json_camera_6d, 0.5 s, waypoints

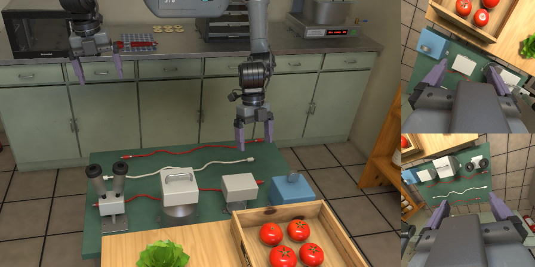R -271 -157 944, 10 81 57, -98 17 -6, 94. L 166 27 1063, 9 94 33, -88 22 -41, 94. Base. Camera 966, 5 -82 -57
{"right": {"position": [-0.271, -0.157, 0.944], "rotation": [0.151, 0.555, -0.818, -0.983, 0.172, -0.065], "gripper": 0.094}, "left": {"position": [0.166, 0.027, 1.063], "rotation": [0.464, 0.254, -0.849, -0.882, 0.225, -0.415], "gripper": 0.094}, "base": [0.000, 0.000, 0.000]}

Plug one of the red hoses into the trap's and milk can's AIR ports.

{"right": {"position": [-0.333, -0.100, 1.015], "rotation": [-0.158, 0.475, -0.866, -0.860, 0.364, 0.357], "gripper": 0.094}, "left": {"position": [0.178, -0.034, 1.150], "rotation": [0.678, -0.032, -0.734, -0.682, 0.345, -0.645], "gripper": 0.094}, "base": [0.000, 0.000, 0.000]}
